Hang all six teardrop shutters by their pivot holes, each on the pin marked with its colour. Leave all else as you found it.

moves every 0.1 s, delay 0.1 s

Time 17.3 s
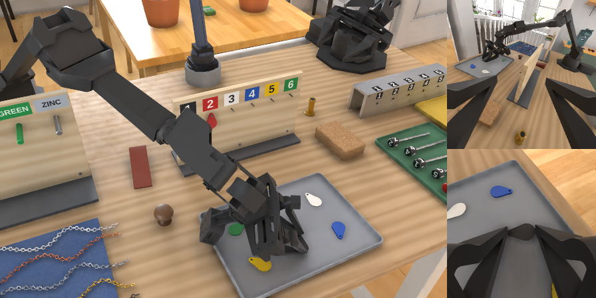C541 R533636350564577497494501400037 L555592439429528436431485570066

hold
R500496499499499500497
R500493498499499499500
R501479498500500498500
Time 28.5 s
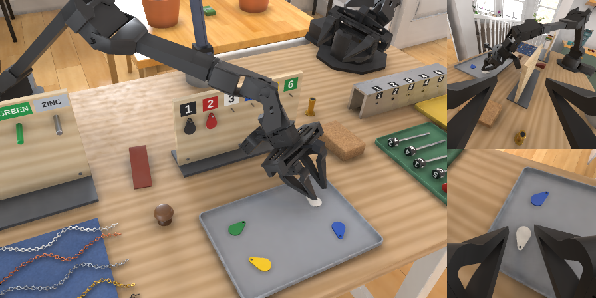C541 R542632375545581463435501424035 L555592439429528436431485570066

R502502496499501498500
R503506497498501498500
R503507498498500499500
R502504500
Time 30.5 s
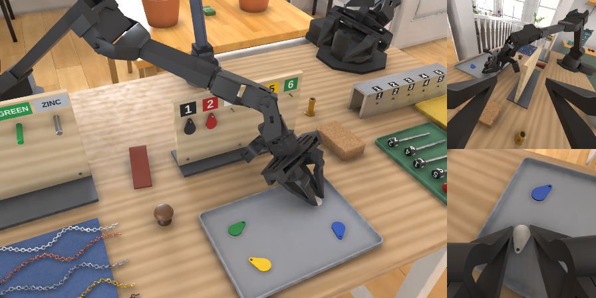C541 R542637375545581461435500424023 L555592439429528436431485570066

R505480498498500495500
R508466496497501491500
R508455492495503487500
R507445488494504482500
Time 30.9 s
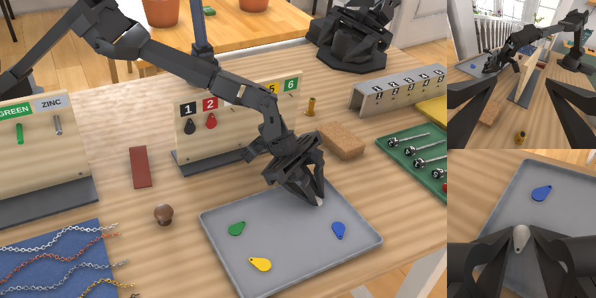C541 R543637375546580461435500424023 L555592439429528436431485570066

R507437485494504477500
R507438485496503474500
R505445485499501473500
R503451487503499473500
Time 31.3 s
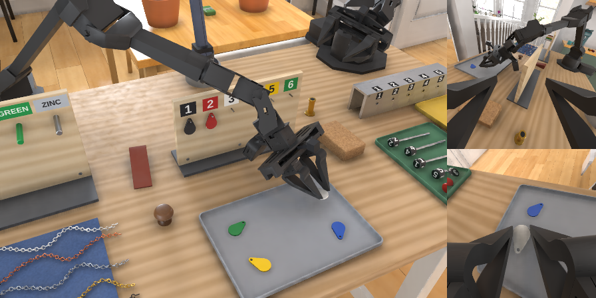C541 R544628372556570455431509428023 L555592439429528436431485570066

R502458491506496473500
R501462494508494474500
R499467499510491477500
R498470502511490479500
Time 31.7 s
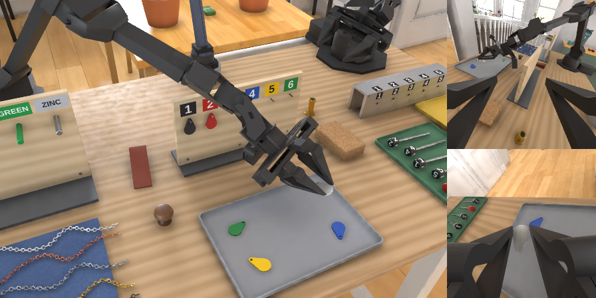C541 R544622368573556460436532430023 L555592439429528436431485570066

R496471504513488481500
R495471506515488481500
R494471507516487483500
R492475510515486486500
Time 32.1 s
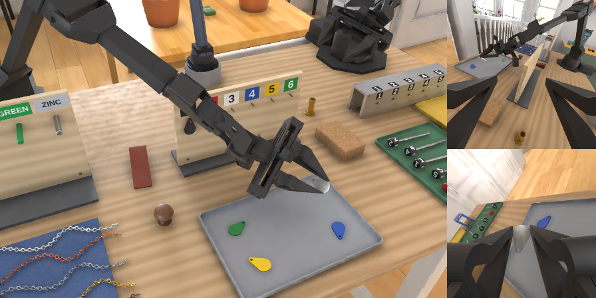C541 R542621369585547477451555432023 L555592439429528436431485570066

R490484514517485490500
R488492517517484492500
R486493518517483494500
R485493518517483495500
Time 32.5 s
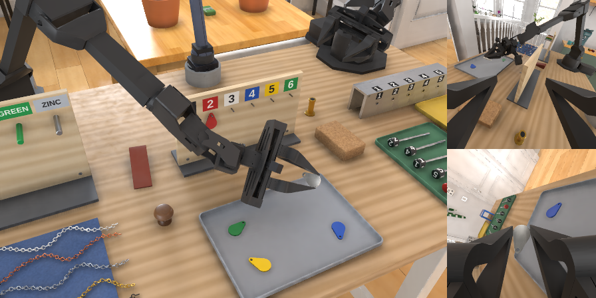C541 R539621372591541496466570438023 L555592439429528436431485570066

R484491518517483497500
R483489517516482499500
R481488518516481501500
R480488517515481502500
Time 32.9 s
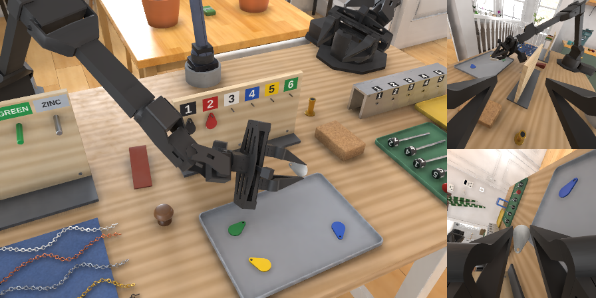C541 R534620379591535523480584450023 L555592439429528436431485570066

R479488517514481503500
R479490517513481504500
R479490517513481506500
R479489517513481507500
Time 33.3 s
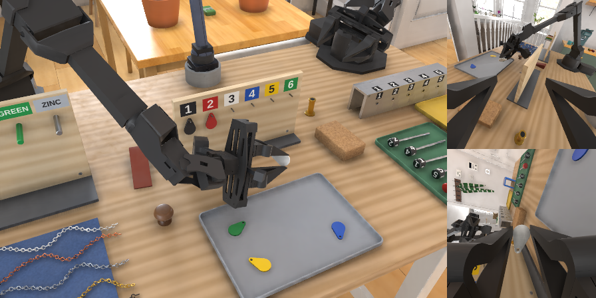C541 R527619384583534544484591461023 L555592439429528436431485570066

R479488517512481508500
R479487518511481508500
R481487520511481509500
R482486523511481509500
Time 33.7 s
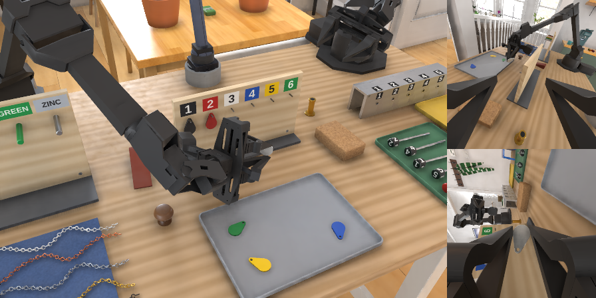C541 R519618391567532567481594473023 L555592439429528436431485570066

R484484525511480509500
R486482528510480509500
R489481528510482508500
R492482526509484506500
